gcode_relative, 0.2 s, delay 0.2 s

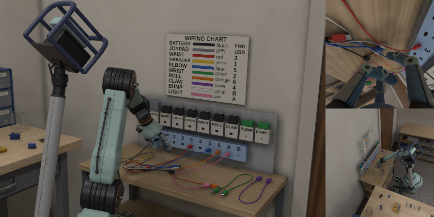R 478 67 90, 37 -34 -87, 65 -58 50, 38, tips 0 28 103, 23 13 147, -23 13 146. Base. Camera -942 -800 652, 83 51 -22, 53 -85 1

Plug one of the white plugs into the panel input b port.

G91 G1 X-25.7 Y12.2 Z-1.0 A1.5 B1.8 C4.9 S38.1
